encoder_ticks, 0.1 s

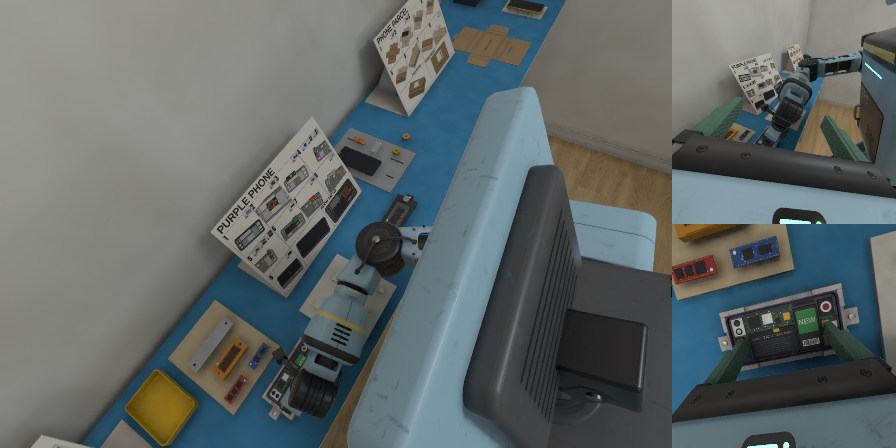R joints 98 -12 -97 80 -124 88 101, 448 142 875, 37 -4 -93, -11 -99 1, 105. L joints 27 48 40 123 -50 86 -42, 341 329 1188, 29 -94 -16, -95 -26 -15, 110. Torso joints 449. Base. Camera 254 128 1760, 30 -40 -87, -89 -45 -10
3168,1914,942,2961,642,3048,3200,105,2351,2589,2504,3445,1476,3028,1574,110,449,0,0,2048

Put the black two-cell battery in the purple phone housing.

3170,1914,944,2963,644,3049,3198,110,2351,2589,2504,3446,1476,3027,1574,110,449,0,0,2048
